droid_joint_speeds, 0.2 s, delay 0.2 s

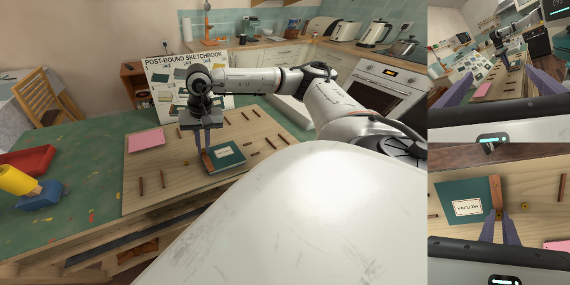R joints 82 62 -80 116 -92 94 -88, 406 -277 61, 1 0 -100, 62 79 0, 16. L joints 31 44 -4 91 132 -91 103, 439 196 251, -4 -100 -7, -96 6 -27, 128. Torso joints 354. Base. Head -45 46. Camera 127 -57 464, 49 -49 -72, -70 -71 0

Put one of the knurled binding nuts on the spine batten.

[-0.06, -0.03, 0.07, 0.02, -0.03, 0.05, 2.12, 1.00, 0.00, 0.00, 0.00, -0.01, 0.00, 0.00, 0.00, 0.00, -0.001, 0.000, 0.000, 0.00, 0.00, 0.00]
